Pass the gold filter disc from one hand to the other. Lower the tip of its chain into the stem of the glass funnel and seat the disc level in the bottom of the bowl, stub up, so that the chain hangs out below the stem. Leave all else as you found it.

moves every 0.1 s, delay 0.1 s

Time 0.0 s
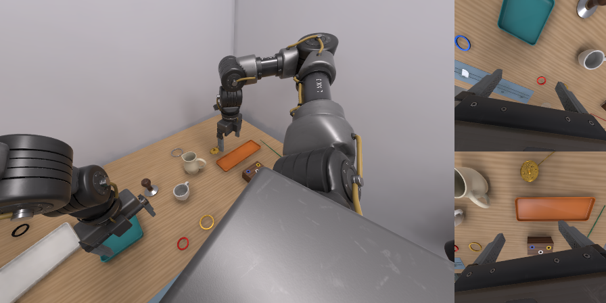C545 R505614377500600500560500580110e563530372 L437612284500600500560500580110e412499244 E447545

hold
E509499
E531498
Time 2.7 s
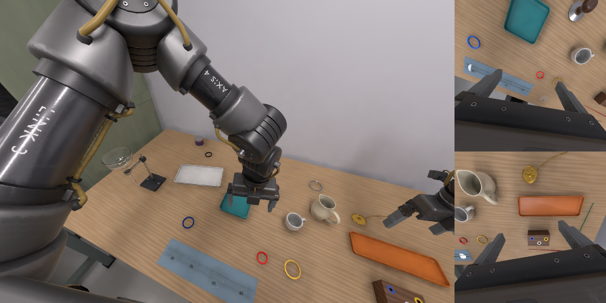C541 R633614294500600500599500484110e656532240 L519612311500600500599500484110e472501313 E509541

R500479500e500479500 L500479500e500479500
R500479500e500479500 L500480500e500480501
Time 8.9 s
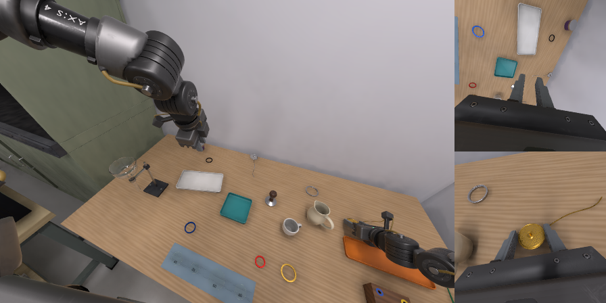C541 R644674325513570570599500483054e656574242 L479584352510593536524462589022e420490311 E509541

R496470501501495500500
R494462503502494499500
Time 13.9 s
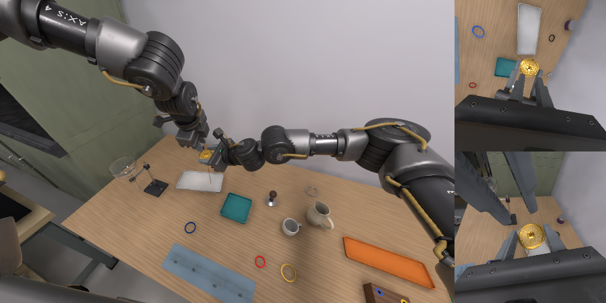C541 R479599358431548554544470584054e590553315 L479584352510593536524462589022e420490311 E509541

hold
hold
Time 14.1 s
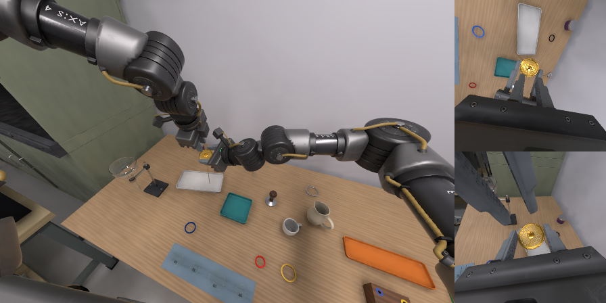C541 R479599358431548554544470584054e590553315 L479584352510593536524462589022e420490311 E509541

hold
hold
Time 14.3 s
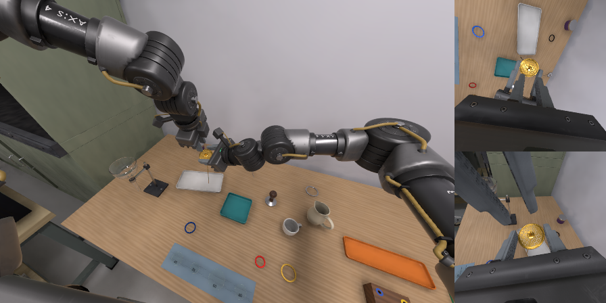C541 R479599358431548554544470584054e590553315 L479584352510593536524462589022e420490311 E509541

hold
hold
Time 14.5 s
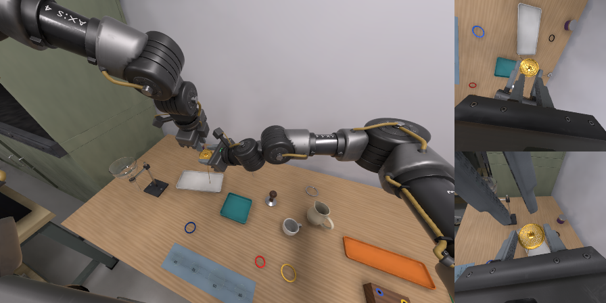C541 R479600358431548554544470584054e590553315 L479584352510593536524462589022e420490311 E509541

L501503500
L501507502
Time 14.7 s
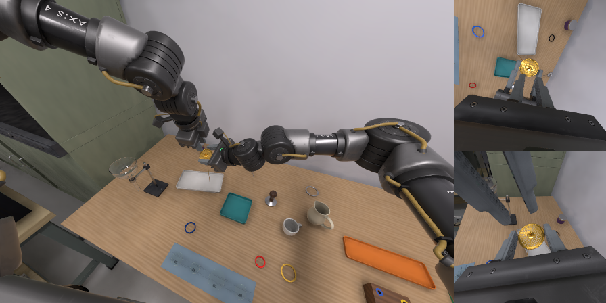C541 R479599358431548554544470584054e590553315 L480584352510593536524462589022e420490312 E509541

L501514504
L502520505
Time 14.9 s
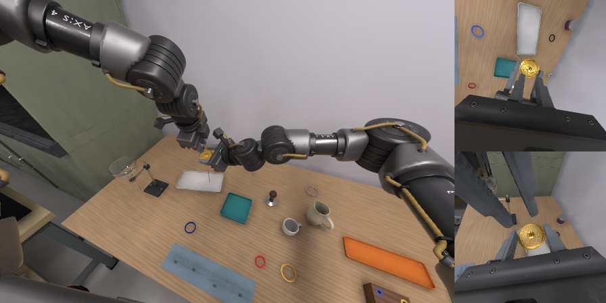C541 R479599358431548554544470584054e590553315 L480586353510593536524462589022e420491312 E509541

L503523506
L503522506500500499500e500522517
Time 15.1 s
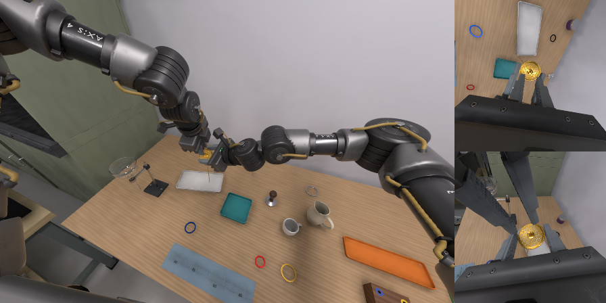C541 R479600358431548554544470584054e590553315 L480591354510593536524463590022e422494315 E509541

L502518506e498521515
L501513505e500514509
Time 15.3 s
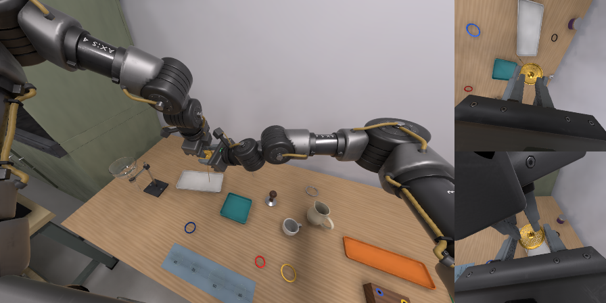C541 R479599358431548554544470584054e590553315 L481595355511593536524462590022e422498318 E509541

L501508503501500500500
L501504501
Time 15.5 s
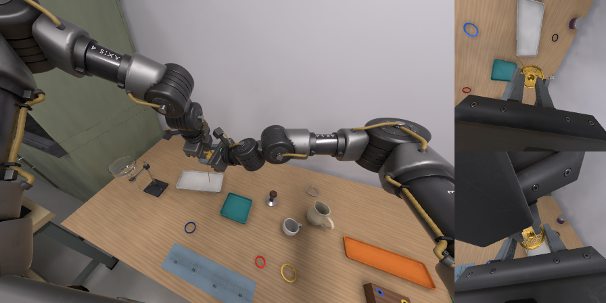C541 R479599358431548554544470584054e590553315 L481598356511593536524462590022e422501320 E509541

L501502500
hold
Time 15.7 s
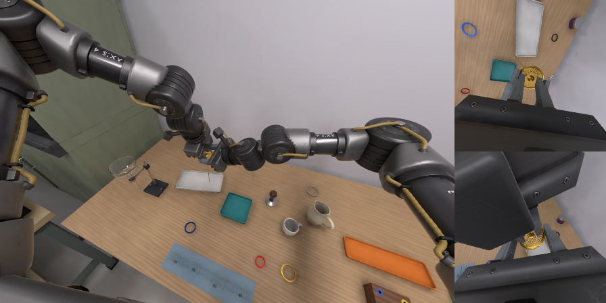C541 R479599358431548554544470584054e590553315 L481598357511592537524462589022e422502321 E509541

hold
L499500500500500500478
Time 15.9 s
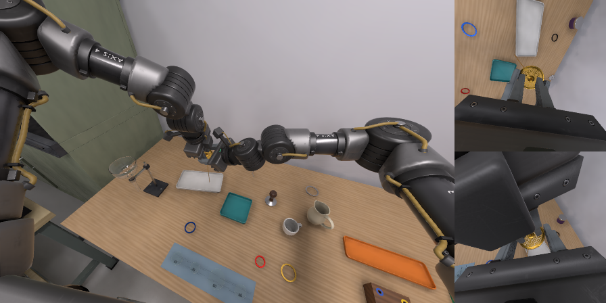C541 R479599358431548554544470584054e590553315 L481598357511592537524462589022e422502321 E509541

hold
hold
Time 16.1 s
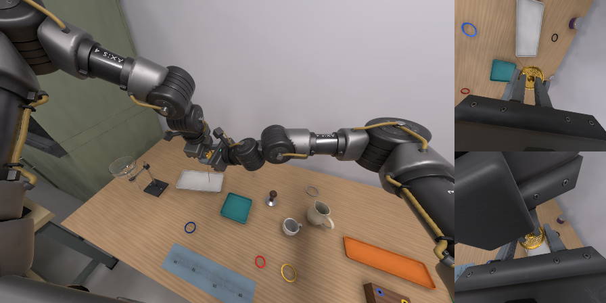C541 R479599358431548554544470584054e590553315 L481598357511592537524462589011e422502321 E509541

hold
hold
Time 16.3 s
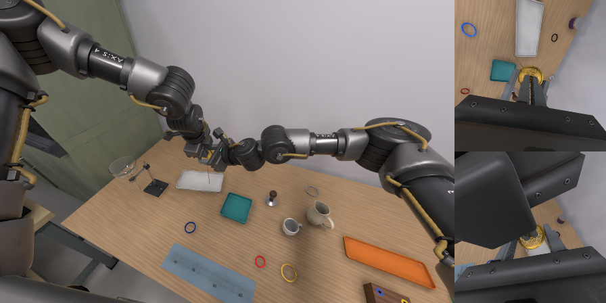C541 R479599358430548553544470585054e590553315 L481598357511592537524462589005e422502321 E509541

L500500499
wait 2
R500499501500500500526
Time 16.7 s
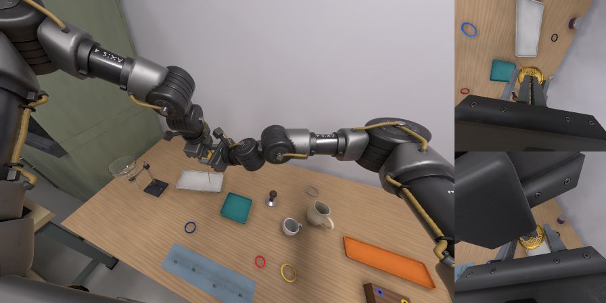C541 R479599358430548553544470585054e590553315 L481598357511592537524462589004e422502321 E509541

hold
hold
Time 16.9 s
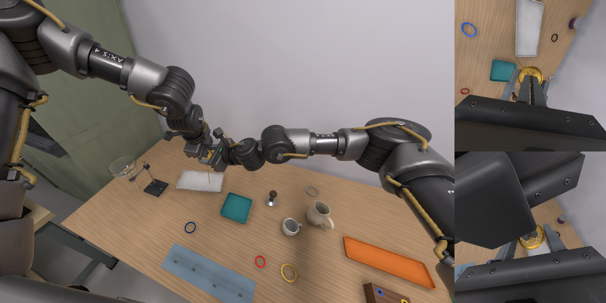C541 R479599359430548553544470585066e590553315 L481598357511592537524462589004e422502321 E509541

hold
hold
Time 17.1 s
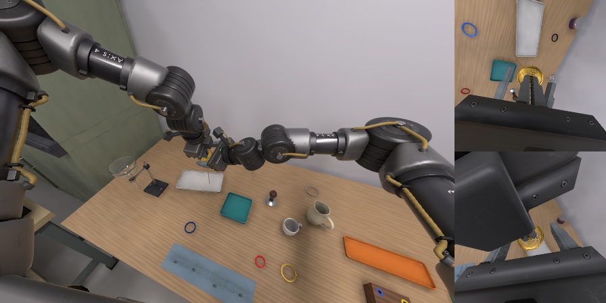C541 R479599359430548553544470585080e590553315 L481598357511592537524462589004e422502321 E509541

hold
R502499498
R505497496
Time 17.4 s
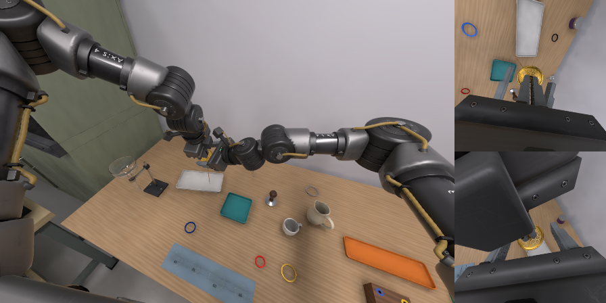C541 R479599358430548553544470585080e590553315 L481598357511592537524462589004e422502321 E509541

R510493492 L499499500
R517489487 L498498500
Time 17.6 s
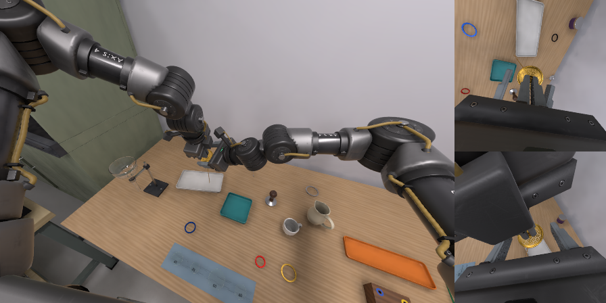C541 R481598357430548553544470585080e591553314 L481598357511592537524462589004e422502321 E509541

R523484483e523484492 L494495499
R526481480e525479490 L488492499500499501500
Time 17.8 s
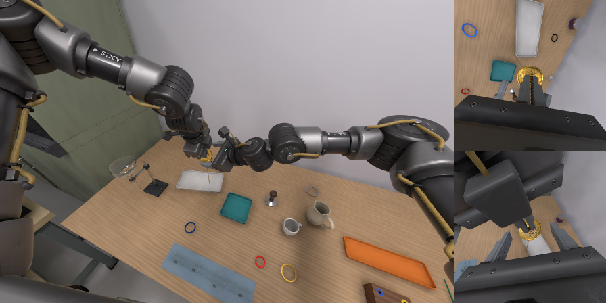C541 R485595354430548553544470585080e595551313 L480598357511592537524462589004e422501321 E509541

R528480478 L481488498500499502500
R528480478 L475484498500498503500
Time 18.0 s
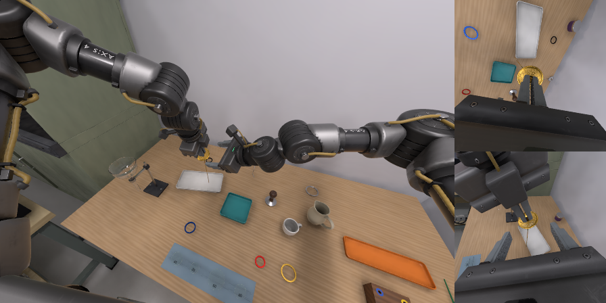C541 R491591350431548554544470584080e600547311 L477596357510592537524462589004e419500320 E509541

R524483481 L469480499500498503500
R520486485 L463477499500498504500e469495485
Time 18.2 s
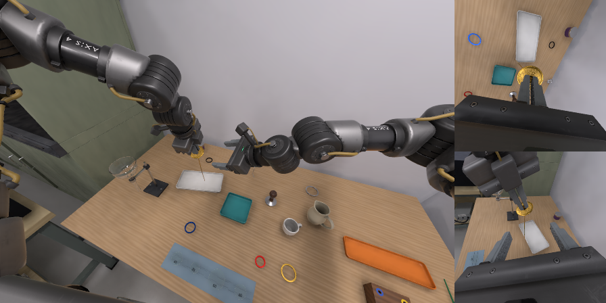C541 R498586344430548554544470584080e609542307 L469591356507593537523462590004e413497316 E509541

R514490489 L458474499500498505500e466496483
R507494494 L454472499500497505500e468493478
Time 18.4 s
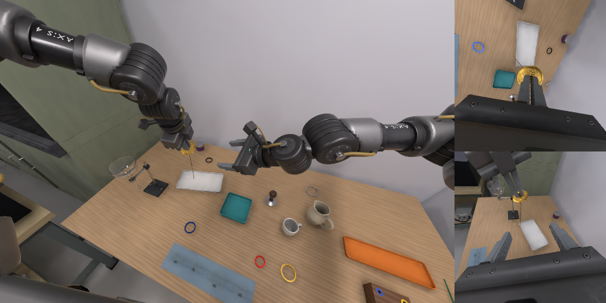C541 R501584342430548554544470584080e612539304 L460585356503593537523463590004e405497312 E509541

R502498498 L454471499500497505500e470490474
L454471499500497505500e472491473
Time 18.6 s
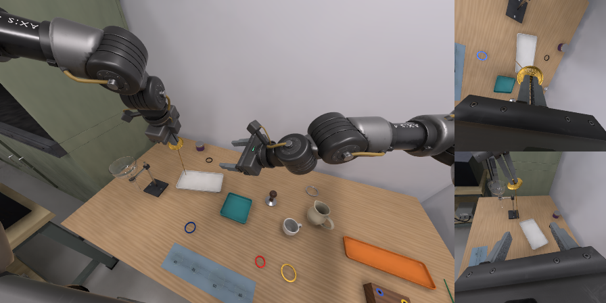C541 R502583341431548553544470584080e613539304 L453581356500593537522464590004e402496309 E509541

L454471499500497505500e474492473
L454471499501497505500e476493474
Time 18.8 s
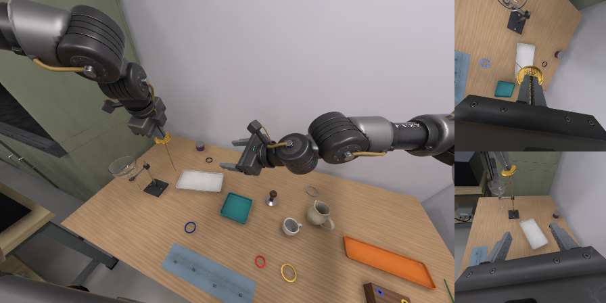C541 R502583341430548553544470585080e613538304 L443574356497593537522464591004e395494304 E509541

L454473498501497505500
L455475498500497504500
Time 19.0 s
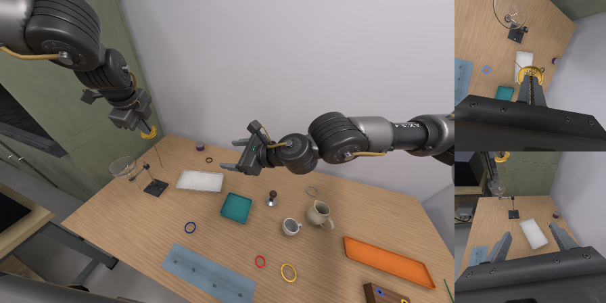C541 R502584341430548553544470585080e613539304 L431567356492592538521464591004e387493295 E509541

L455480499500498504500
L456484500500498503500
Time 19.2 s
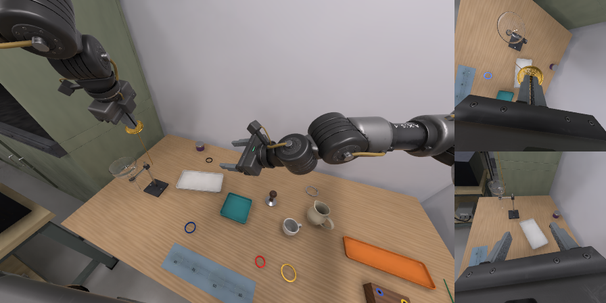C541 R502584341430548553544470585080e613539304 L424564355490592538520465591004e384493293 E509541

L458489499500498503500e482505482
L462494499e483506484
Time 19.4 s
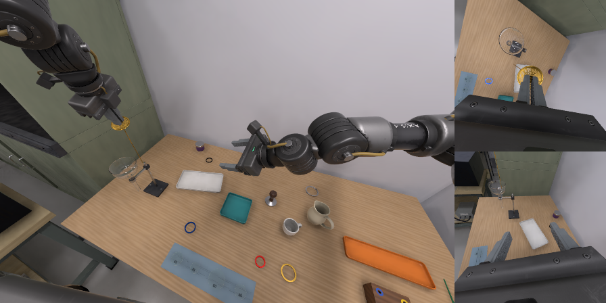C541 R502584341430548553544470585080e613539304 L412560355488592538520465592004e378495287 E509541

L467500499
L472507499
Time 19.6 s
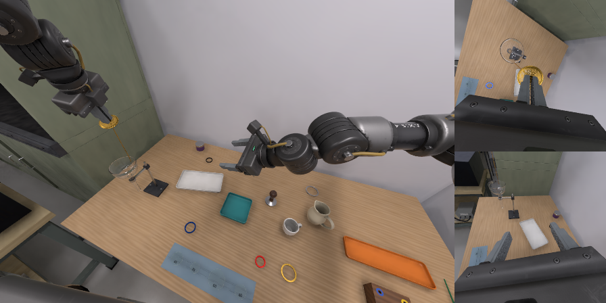C541 R502583341430548553544470585080e613539304 L405560355487592538520465592004e374497284 E509541

R500500500 L478514499
L483518500
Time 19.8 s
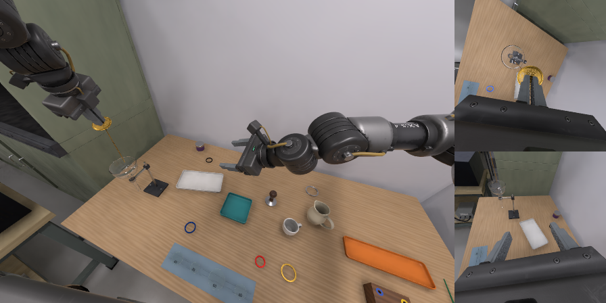C541 R502584341430548553544470585080e613539304 L401562355487592538520465592004e372498284 E509541

L489520500499500500500
L495521499
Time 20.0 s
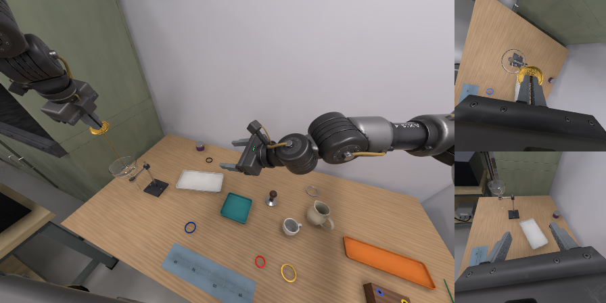C541 R502584341430548553544470585080e613539304 L398566355487592538520465592004e369502283 E509541

L498520499
L500516500
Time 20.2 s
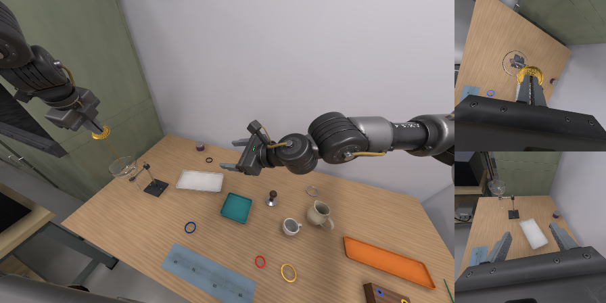C541 R502584341431548553544470585080e613539304 L397571355487592537520466592004e367505284 E509541

L500512500
L501508499
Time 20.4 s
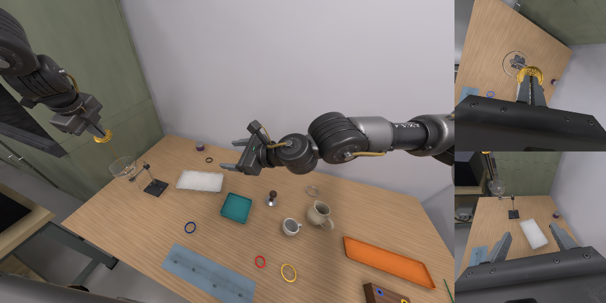C541 R502584341431548553544470585080e613539304 L397574355487592537520466592004e366507285 E509541

L501504500
L500501500499500500500
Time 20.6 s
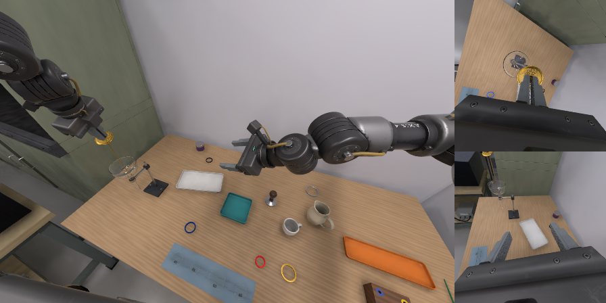C541 R502584341431548553544470585080e613539304 L397575355487592537520466592004e366508285 E509541

L500500500
hold
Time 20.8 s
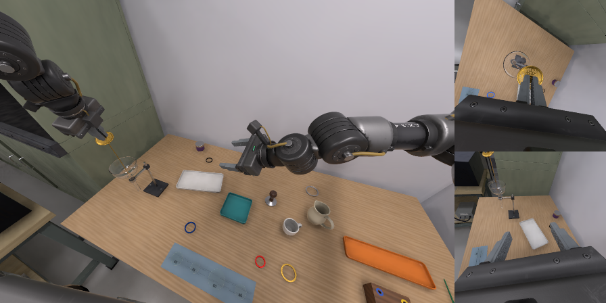C541 R502584341431548553544470585080e613539304 L397576355487592536520467592004e366508285 E509541

hold
hold
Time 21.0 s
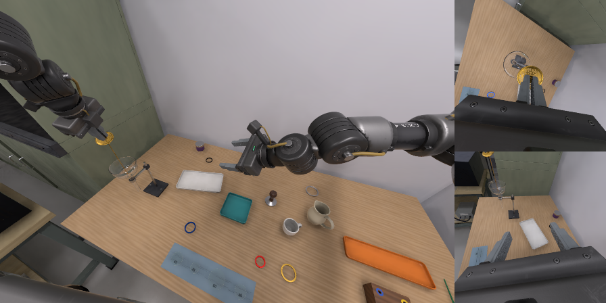C541 R502584341430548553544470585080e613539304 L397576355487592536520467592004e366508285 E509541

hold
hold
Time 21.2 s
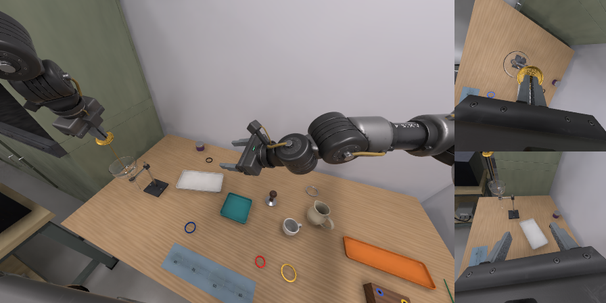C541 R502584341430548553544470585080e613539304 L397576355487592536520467592004e366508285 E509541

hold
hold
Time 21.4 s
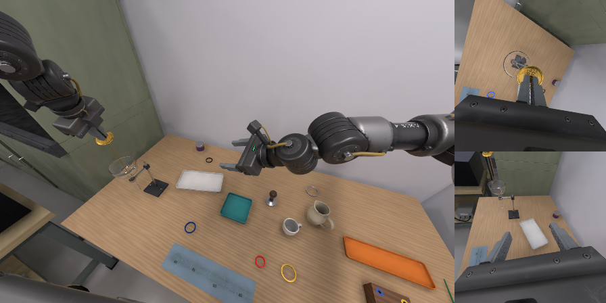C541 R502584341430548553544470585080e613539304 L397576355487592536520467592004e366508285 E509541

L500500500
L499500500
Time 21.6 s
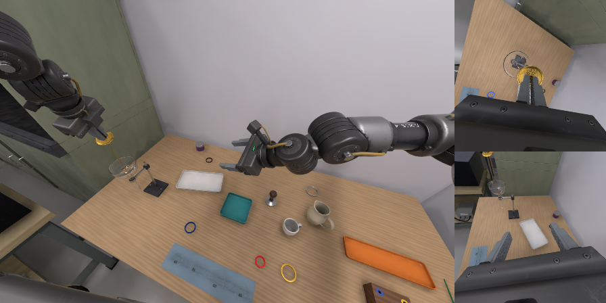C541 R502584341430548553544470585080e613539304 L397576355487592536520467592004e366508285 E509541

L499501501
L499503501
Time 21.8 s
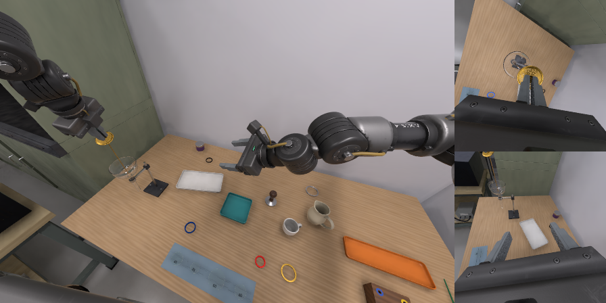C541 R502584341430548553544470585080e613539304 L397576355487592536520467592004e366508285 E509541

L499505501
L499507500e499501500
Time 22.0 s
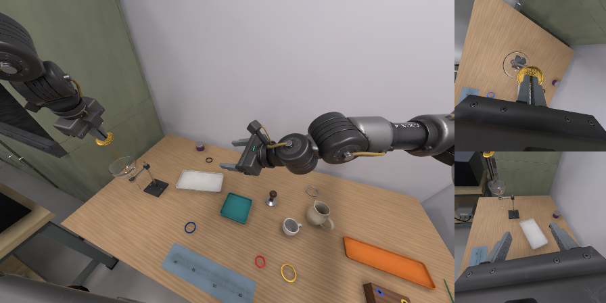C541 R502584341430548553544470585080e613539304 L396577355487592536520467592004e366508286 E509541

L500509500e499502500
L500512500499500499500e499504502
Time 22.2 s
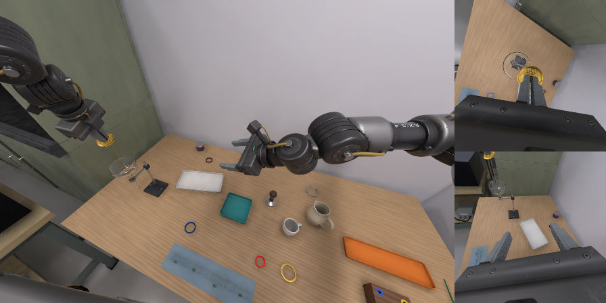C541 R502584341431548553544470585080e613539304 L396579355487592536520467592004e366509286 E509541

L500516500498500499500
L500521501497500499500
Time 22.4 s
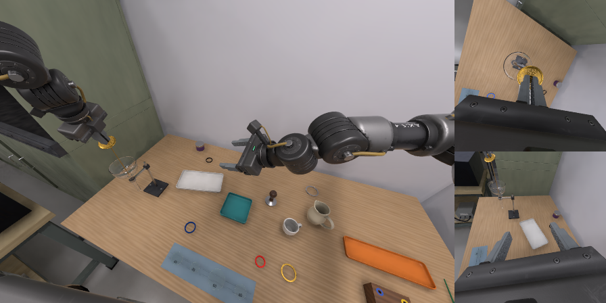C541 R502583341430548553544470585080e613539304 L396581356487593535520468593004e365509286 E509541

L500525501496500498500
L500529501494500497500e498518513
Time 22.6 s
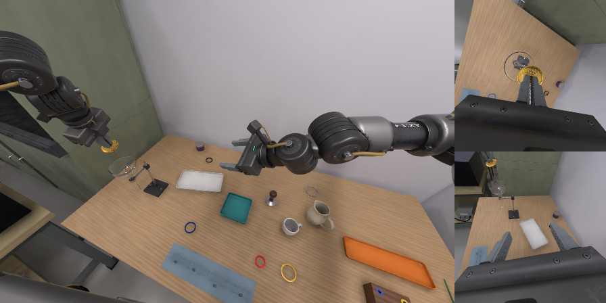C541 R502583341431548553544470585080e613539304 L396586356488594533519470593004e365511288 E509541

L500532500492500497500e498520515
L499534500491500497500e501517515
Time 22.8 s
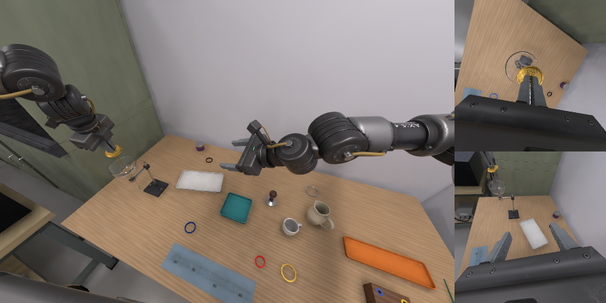C541 R502584341431548553544470585080e613539304 L396593356490596528519474595004e365514290 E509541

L500535501491500496500
L501534501491500496500e503519516
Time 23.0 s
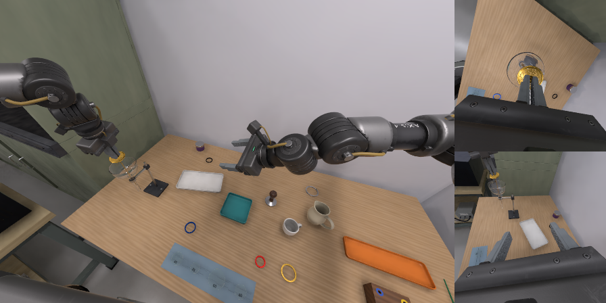C541 R502584341431548553544470585080e613539304 L396600356492598521518481596004e365518294 E509541

L501531501492500497500e503519516
L499529500492500497500
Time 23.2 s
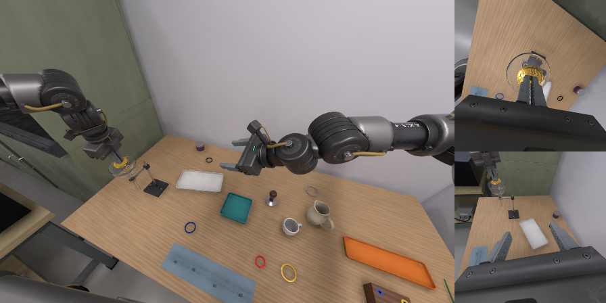C541 R502583341431548553544470585080e613538304 L396608356495599514518487598004e366522297 E509541

L500525500493500497500
L500520501494500497500
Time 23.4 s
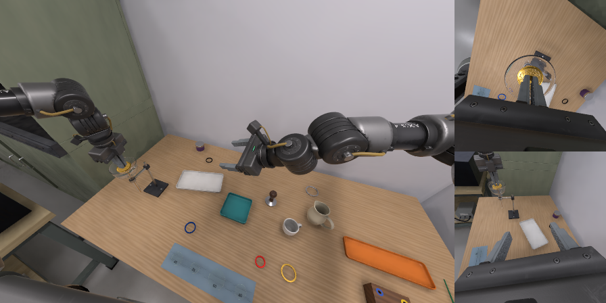C541 R502584341431548553544470585080e613539304 L396614356497600508517493598004e367525301 E509541

L500515500495500498500e503513509
L500511500496500499500e501512506
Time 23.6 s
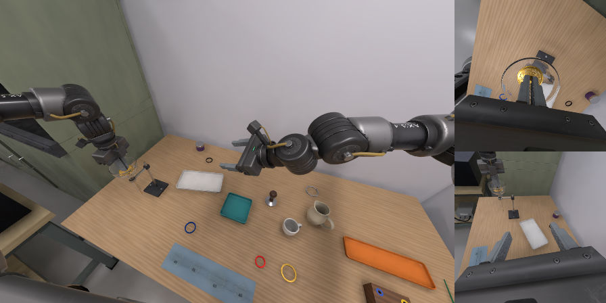C541 R502584341431548553544470585080e613539304 L396619357499600503517497598004e369529304 E509541

L500507500
L500503500499500499500
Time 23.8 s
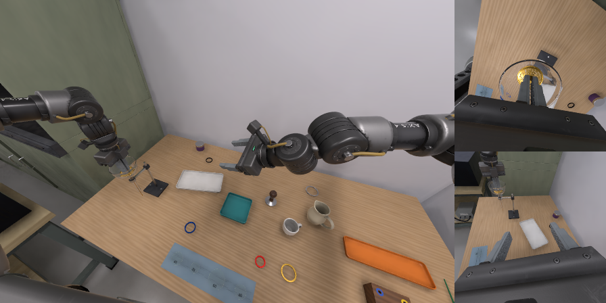C541 R502583341431548553544470585080e613539304 L396620357500600501517499598004e369530305 E509541

hold
hold
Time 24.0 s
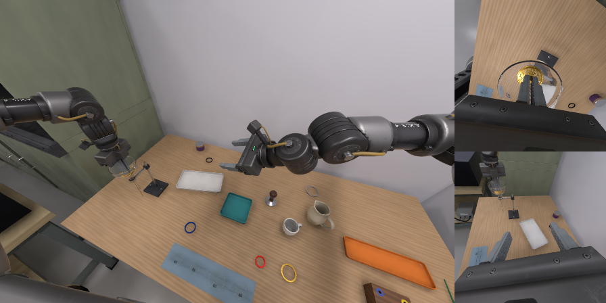C541 R502583341431548553544470585080e613539304 L396621357501600500517500598004e369531305 E509541

hold
L500500500
